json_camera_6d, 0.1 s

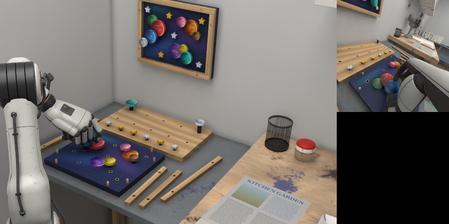R -291 105 1591, 9 74 66, 97 10 -24, 25, tips 24 34 155, 24 97 157, 9 64 89, -14 61 79, -32 60 72. Base. Camera 886, 3 -89 -46
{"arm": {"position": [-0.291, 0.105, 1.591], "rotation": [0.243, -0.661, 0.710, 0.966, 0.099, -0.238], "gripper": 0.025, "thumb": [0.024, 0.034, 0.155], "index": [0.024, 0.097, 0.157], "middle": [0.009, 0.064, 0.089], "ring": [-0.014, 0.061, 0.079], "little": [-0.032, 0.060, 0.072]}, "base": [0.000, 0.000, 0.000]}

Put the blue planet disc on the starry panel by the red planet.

{"arm": {"position": [-0.291, 0.109, 1.593], "rotation": [0.244, -0.661, 0.710, 0.966, 0.100, -0.239], "gripper": 0.010, "thumb": [0.024, 0.039, 0.153], "index": [0.025, 0.091, 0.155], "middle": [0.009, 0.063, 0.090], "ring": [-0.015, 0.061, 0.080], "little": [-0.031, 0.059, 0.072]}, "base": [0.000, 0.000, 0.000]}
